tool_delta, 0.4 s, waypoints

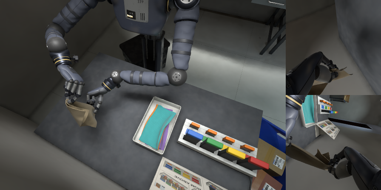R -324 533 277, -29 50 -81, 94 0 -33, 0, tips 17 35 124, 24 50 126, 7 49 124, -10 43 56, -22 41 51. L -311 734 314, -16 33 -93, 99 0 -17, 0, tips 15 -36 125, 23 -49 125, 8 -49 126, -10 -42 56, -22 -42 51. Base. Camera 891, -5 88 48, 100 6 0

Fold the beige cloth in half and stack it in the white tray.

R514497501503509504500t500517494i497491496m499493496r499500499l501499501 L515511479503511505501t502479492i497510496m498510494r500500500l500500500
